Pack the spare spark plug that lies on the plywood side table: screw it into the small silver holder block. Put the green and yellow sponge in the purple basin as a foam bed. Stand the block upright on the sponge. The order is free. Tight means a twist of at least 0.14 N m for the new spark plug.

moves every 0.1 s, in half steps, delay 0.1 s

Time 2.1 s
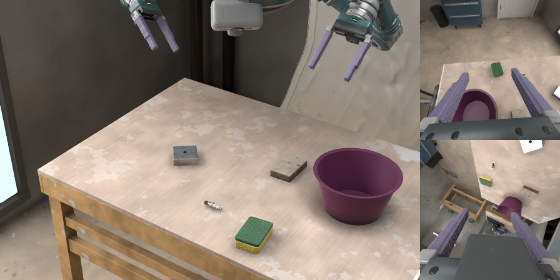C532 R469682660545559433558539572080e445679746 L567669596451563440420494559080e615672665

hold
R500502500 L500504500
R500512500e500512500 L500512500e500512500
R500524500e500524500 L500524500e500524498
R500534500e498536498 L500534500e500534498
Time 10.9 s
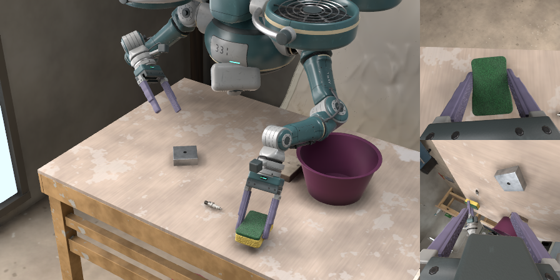C532 R469730660545559433558539572080e444727746 L523757558473581447411500546058e577716629

hold
hold
L508486508502512500500
L519470521502524498500
L532450534504540496500
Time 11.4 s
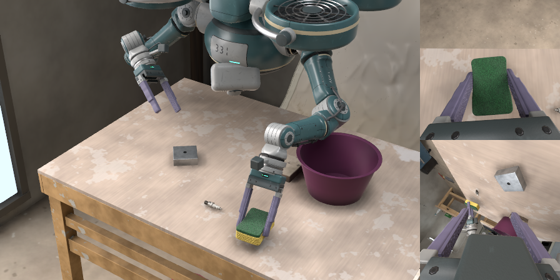C532 R469730660545559433558539572080e444727746 L524754559470581450414500551058e579715629

L542436544504552496500
L547430553504558498500
L551432557504560498500
L553434561504560498500
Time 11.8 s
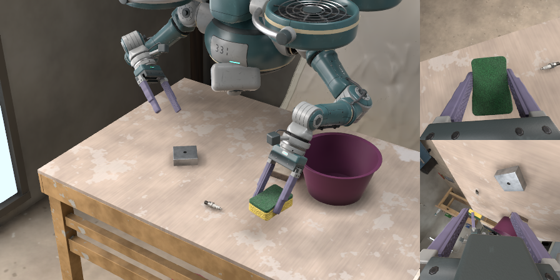C532 R469730660545559433558539572080e444727746 L533741569457583465438500578058e592708630

L554438563504560498500
L556444565502560500500
L560450568502560500500
L566460574502562500500
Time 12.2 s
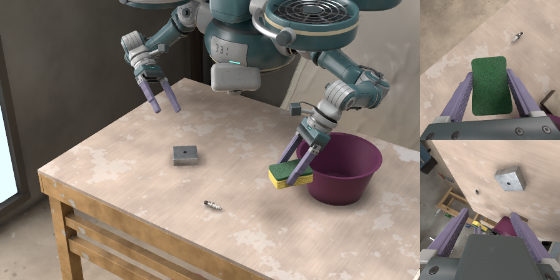C532 R469730660545559433558539572080e444727746 L544729582447584487476500597058e603699633

L568470578502564502500e535470524
L566484574502562502500e533466526
L564494574502560502500e536436530
L564504572502560502500
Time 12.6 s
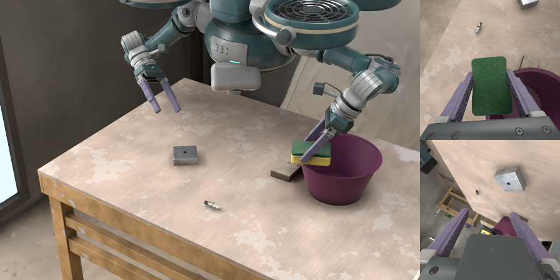C532 R469730660545559433558539572080e445727746 L558723597446583511520500598058e611691638

L568516574502564504500
L564534570502568504500
L558552565502572504500
L549570557502572502500
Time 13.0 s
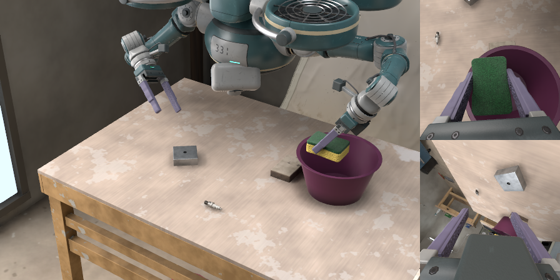C532 R470730660545559433558539572080e444727746 L571728612455582535562501578058e616678644

L539584546502572500500
L530592534500570500500
L523596523500566500500
L517588513500552498500
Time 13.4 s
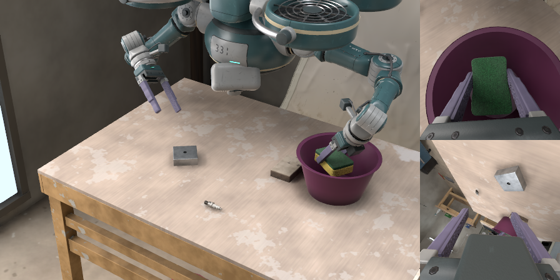C532 R469730660545559433558539572080e444727746 L579746621477581554593501538058e613690640

L510570507500532498500
L506548500500516498500e484520493
L504532500
L500516498498500500518
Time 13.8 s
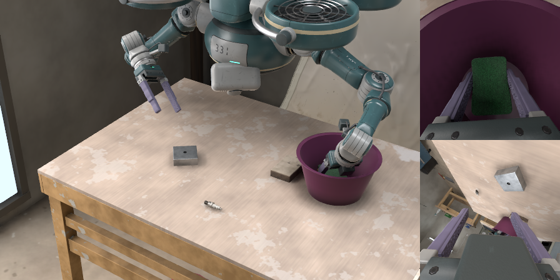C532 R469730660545559433558539572080e444727746 L581760622490580559599500517058e608701638

L500508500
hold
hold
hold
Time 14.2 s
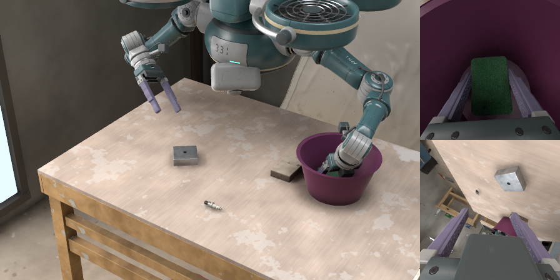C532 R469730660545559433558539572080e444727746 L581761622490581558598500517067e608701638

hold
hold
hold
L500486500
L498468500500496498500
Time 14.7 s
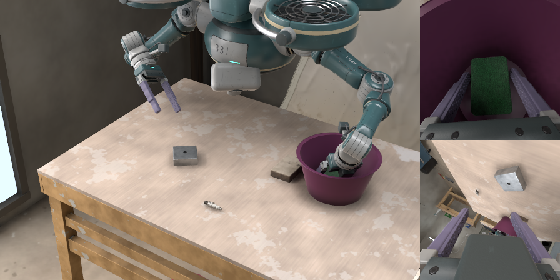C532 R469730660545559433558539572080e445727746 L581761622490581558598500518076e608701638

L492448500502480496500
L486432499504462492500
L480424499507444486500
L474424497509430482500
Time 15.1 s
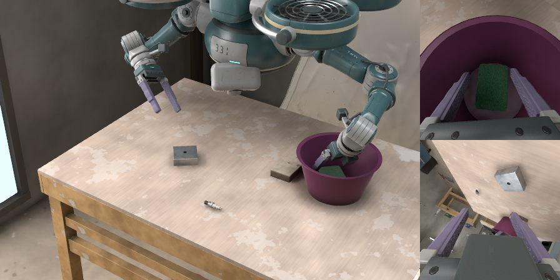C532 R469730660545559433558539572080e445727746 L579749622482581557593495536076e611696639

L468426494511424479500
L464426492515424479500
L459430486519422477500
L451436481521420475500
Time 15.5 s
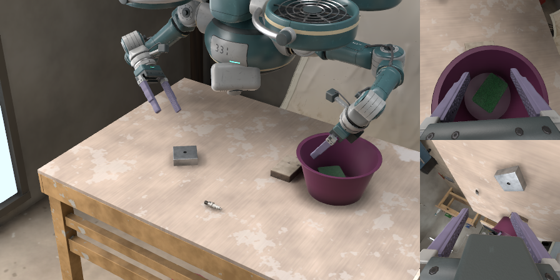C532 R469730660545559433558539572080e445727746 L572733620466580549559478577076e615684642

L443448477523420475500
L437460472526420473460
L432478468528422474500
L426492466528422472500
